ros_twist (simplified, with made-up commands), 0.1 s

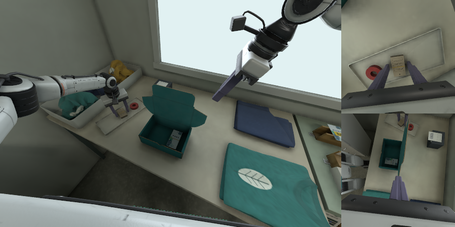R 476 -119 310, 10 29 -95, 96 -29 1, 0. L 605 383 21, 10 9 -99, -68 74 0, 63. Base. Head 7 49. Camera 148 9 575, 66 8 -75, 12 -99 0

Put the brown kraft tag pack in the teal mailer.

right_twist: {linear: {x: 0.000, y: 0.000, z: 0.000}, angular: {x: 0.00, y: 0.00, z: 0.00}}
right_gripper: {position: 0.000}
left_twist: {linear: {x: 0.002, y: -0.001, z: -0.004}, angular: {x: 0.00, y: 0.00, z: 0.00}}
left_gripper: {position: 0.058}
cmd_vel: {linear: {x: 0.000, y: 0.000}, angular: {z: 0.00}}
head: {pan: 0.00, tilt: 0.00}
